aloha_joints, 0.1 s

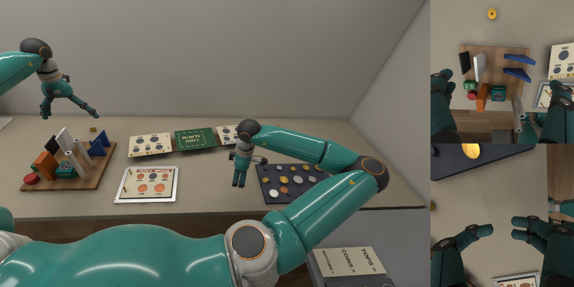R joints 108 95 -70 129 -78 86 71, 409 -278 54, 0 0 -100, -98 21 0, 27, tips 0 -22 129, 12 22 131, -12 21 130. L joints 133 72 -87 63 -74 103 -69, 608 351 189, 0 0 -100, 0 -100 0, 126, tips 0 88 137, 12 -87 138, -12 -87 138. Torso joints 354. Base. Camera -30 -130 651, 72 -8 -68, -6 -100 6
[2.323, 1.257, -1.519, 1.098, -1.296, 1.796, -1.210, 1.00, 0.000, 0.088, 0.137, 0.012, -0.087, 0.138, -0.012, -0.087, 0.138, 1.888, 1.662, -1.227, 2.243, -1.353, 1.502, 1.244, 0.21, 0.000, -0.022, 0.129, 0.012, 0.022, 0.131, -0.012, 0.021, 0.130, 0.354, 0.000, 0.000, 0.000]

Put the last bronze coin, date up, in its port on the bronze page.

[2.323, 1.256, -1.519, 1.098, -1.297, 1.796, -1.210, 1.00, 0.000, 0.088, 0.137, 0.012, -0.088, 0.138, -0.012, -0.087, 0.139, 1.854, 1.760, -1.225, 2.240, -1.343, 1.482, 1.474, 0.21, 0.000, -0.023, 0.129, 0.012, 0.022, 0.131, -0.012, 0.021, 0.130, 0.354, 0.000, 0.000, 0.000]
